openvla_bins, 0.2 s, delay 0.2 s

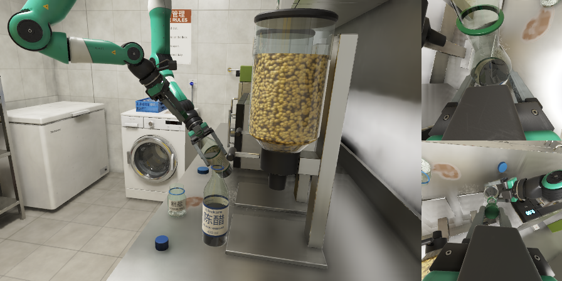R -97 -86 883, 54 67 50, 8 -64 76, 30. L 18 63 978, 51 79 -35, -84 55 1, 65. Base. Camera 431, 3 -96 -27

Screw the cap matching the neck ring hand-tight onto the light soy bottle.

129 130 129 128 128 128 0 128 128 128 129 129 127 175 128 128 128
